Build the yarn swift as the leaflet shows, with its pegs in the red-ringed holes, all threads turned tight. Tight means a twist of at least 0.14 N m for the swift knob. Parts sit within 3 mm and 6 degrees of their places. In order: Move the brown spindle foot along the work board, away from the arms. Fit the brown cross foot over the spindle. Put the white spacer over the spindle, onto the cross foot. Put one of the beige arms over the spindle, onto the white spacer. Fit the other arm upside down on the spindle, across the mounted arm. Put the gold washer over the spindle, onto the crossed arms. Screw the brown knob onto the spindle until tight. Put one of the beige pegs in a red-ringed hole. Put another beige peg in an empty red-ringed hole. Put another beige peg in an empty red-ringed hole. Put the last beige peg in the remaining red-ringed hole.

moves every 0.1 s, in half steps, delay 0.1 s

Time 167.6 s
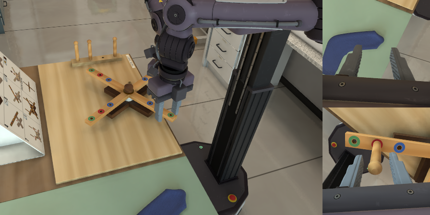C542 R516679468501600499408501538046e485579528 L517641400500600500581500558044e585553381

R502488503
R502474503500500500490
R498450505
R493432508
R475434525
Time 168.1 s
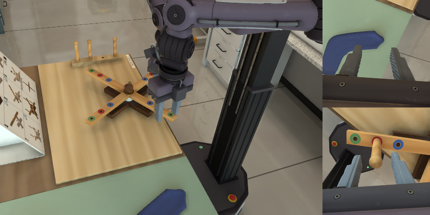C542 R516671469501600499408501538045e484574531 L517642400500600501581500558044e585553381

R454448544500498500500e484444553
R432470563e483440572
R419486576500498500500e484462587
R413496581500496500500e489480591
R412500584
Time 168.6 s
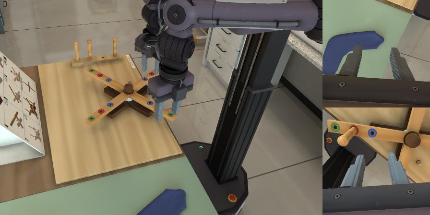C542 R499662484501600499407501537036e479562552 L517641400500600501581500558044e585553381

R409500583501498502500
R409500583501498502500
R411498582500496500500
R412498584
R409498583501498502500
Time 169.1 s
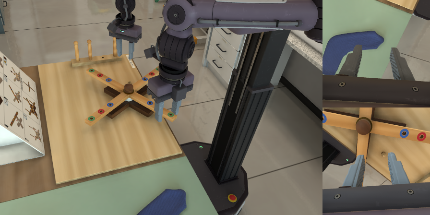C542 R474662506501600499406501534036e482561576 L517641400500600501581500558044e586553381

R409500583501498502500
R411500582501496502500
R411500582e509498525
R410500580501498502500e505498513
R410506580501498502500e500502500
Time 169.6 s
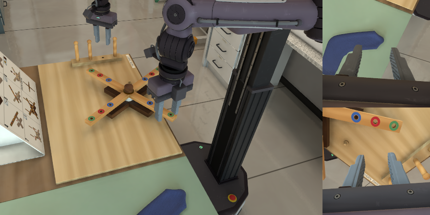C542 R449662529501600499405501532036e485561586 L517641400500600500581500558044e586553381

R410526580501496502500e494518490
R412542579e488542479
R419560576500498500500e483554470
R428570568501498502500e480558456
R447556548501498502500e484546452
